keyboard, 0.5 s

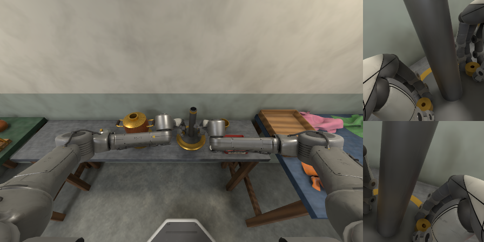R 114 630 499, -26 96 6, 22 0 97, 16, tips 16 37 134, 25 67 135, 7 71 137, -11 62 131. L 8 630 499, 25 97 -6, -24 0 -97, 15, tips 16 -36 134, 25 -66 136, 6 -70 136, -11 -60 132. Base. Head 0 46. Camera 684, 0 72 69, 100 0 0

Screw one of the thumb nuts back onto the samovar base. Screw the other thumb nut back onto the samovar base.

R> r1 w1 e31 x15 thumb 0 -1 0 middle 0 -2 -1 L> a2 r1 w4 e30 x15 B 0 0 -0.1
